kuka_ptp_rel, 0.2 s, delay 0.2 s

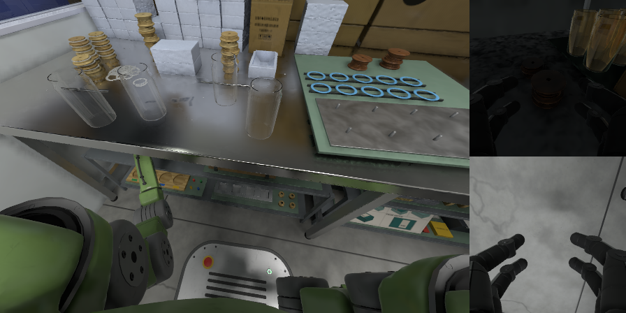R joints 84 -24 34 90 43 -124 -45, 111 -498 239, 0 0 -100, 100 8 0, 57, tips 18 -37 147, 18 37 147, -18 37 147, -18 -37 147. L joints 32 10 32 63 82 -78 50, 695 346 479, 85 -40 -34, -43 -90 0, 75, tips 18 46 147, 18 -45 147, -18 -45 147, -18 45 147. Torso joints 200. Base. Camera 105 10 1040, 61 8 -79, 13 -99 0

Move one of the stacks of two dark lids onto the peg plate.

R: GRIP(57.5)
L: PTP_REL {A1 -1.69, A2 3.24, A3 -2.27, A4 -3.27, A5 -0.66, A6 3.17, A7 -2.42}
L: GRIP(75.0)
